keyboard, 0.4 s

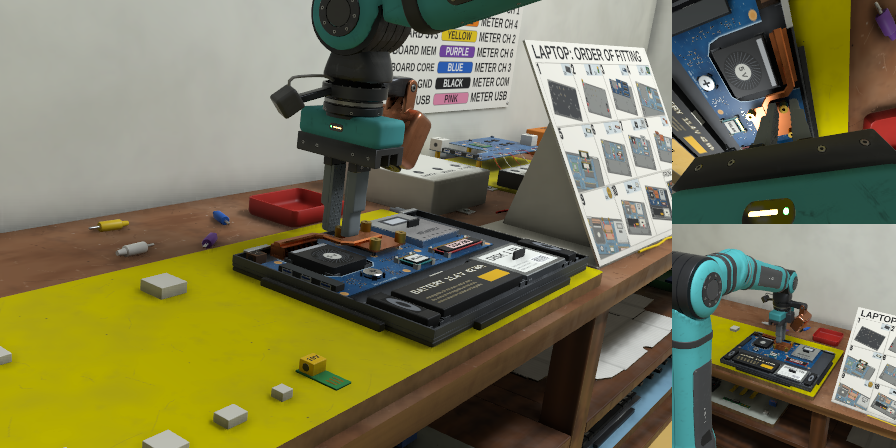R 28 230 847, 0 100 0, -75 0 66, 17. Camera 1086, 3 27 96, 100 -10 0

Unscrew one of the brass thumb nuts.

> e1 x17
